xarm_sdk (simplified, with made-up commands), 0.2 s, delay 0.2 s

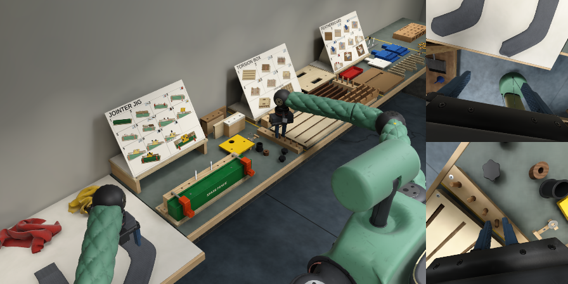R 850 -631 46, 0 0 -100, 50 87 0, 24. L 599 449 274, 0 0 -100, 0 -100 0, 110. Base. Camera -220 821 1264, 60 -56 -58, -69 -72 -3
right.set_servo_cartesian([850.4, -631.1, 46.1, 179.9, -0.2, 150.1])
right.set_gripper_position(182)
left.set_servo_cartesian([598.7, 448.6, 273.9, -179.9, 0.1, 0.1])
left.set_gripper_position(850)
base.move(0.0, 0.0, 0.0)

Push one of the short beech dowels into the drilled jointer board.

right.set_servo_cartesian([850.2, -631.1, 46.2, 179.7, -0.3, 150.1])
right.set_gripper_position(0)
left.set_servo_cartesian([598.8, 448.6, 273.9, -180.0, 0.1, 0.1])
